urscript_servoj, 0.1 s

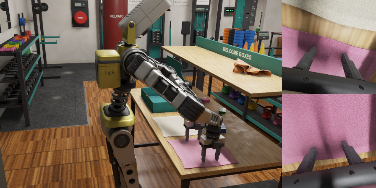R joints 52 56 -87 93 -114 64 -48, 395 -303 24, 0 -1 -100, 100 0 0, 62. L joints 63 -9 -103 58 70 -69 -16, 398 -94 22, 0 0 -100, 100 0 0, 62. Torso joints 485. Base. Camera -219 -1322 750, 23 92 -33, 97 -24 2
servoj([0.9127, 0.9840, -1.5174, 1.6291, -1.9938, 1.1136, -0.8364]) # right
rq_move(112) # right
servoj([1.0910, -0.1566, -1.8053, 1.0150, 1.2238, -1.2092, -0.2740]) # left
rq_move(112) # left
set_torso([0.485])
set_base([0.000, 0.000, 0.0000])

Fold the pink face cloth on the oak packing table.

servoj([0.9035, 0.9756, -1.5199, 1.6121, -1.9991, 1.1003, -0.8403]) # right
servoj([1.0800, -0.1613, -1.8086, 0.9982, 1.2183, -1.1992, -0.2814]) # left
